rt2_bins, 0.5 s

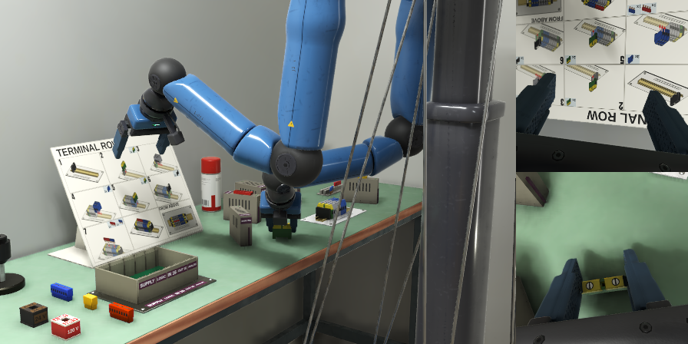R 355 -91 32, 36 -60 -71, -86 -52 0, 46. L 532 216 248, 63 -23 -74, 34 94 0, 94. Base. Camera -564 1248 490, 59 -79 -20, -80 -60 0

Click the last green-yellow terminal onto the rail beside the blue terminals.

0 128 111 149 128 128 116 156 128 128 128 128 128 128 0 128 128 128
